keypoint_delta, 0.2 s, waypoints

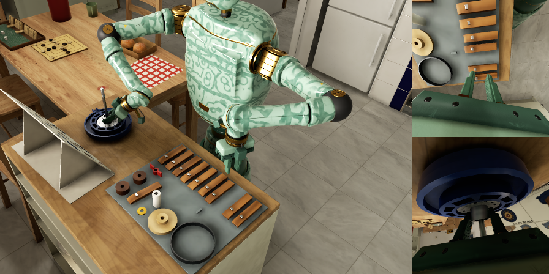R -381 979 1209, -75 65 11, -14 1 -99, 38. L 118 852 814, 0 100 1, 90 0 43, 24. Base. Camera 1033, 2 66 75, 100 -4 0

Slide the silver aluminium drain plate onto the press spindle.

R500505500498501490501501509 L500500500500500500500500500 B500500500
